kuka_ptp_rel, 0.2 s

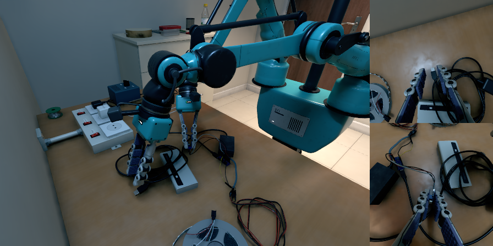R joints 2 44 144 31 72 118, 651 -74 22, 32 48 -82, 83 -56 -1, 10. L joints -13 74 94 -3 68 -168, 872 -8 75, 37 -3 -93, -5 -100 1, 30. Torso joints 45. Camera 989 329 429, -52 -67 -53, -79 61 1

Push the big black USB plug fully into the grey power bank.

R: GRIP(5.3)
L: PTP_REL {A1 -0.06, A2 -0.17, A3 0.45, A4 -0.16, A5 -0.08, A6 -0.02}
